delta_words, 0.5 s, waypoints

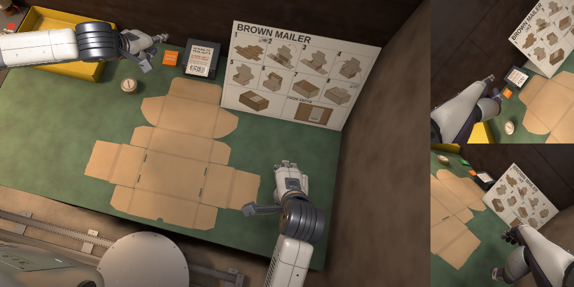R 174 815 157, 3 100 -2, 9 2 100, 68, tips 15 13 124, 21 96 125, 4 96 125, -12 97 122, -28 97 106. L -184 726 475, -7 100 -3, -47 -6 -88, 0, tips 27 -84 88, 27 -145 95, 5 -40 64, -10 -38 59, -21 -38 54. Base. Camera 1871, 1 94 33, 100 -1 0

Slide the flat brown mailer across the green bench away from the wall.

R left 33 down 53 away 41 tipnear 2 ccw 21 tipright 4t500500500i500500500m500500500r500500500l500500500 L left 88 down 90 near 38 tipnear 6 cw 32 tipleft 9t500500500i500499498m500500500r500500500l500500500 B500500500
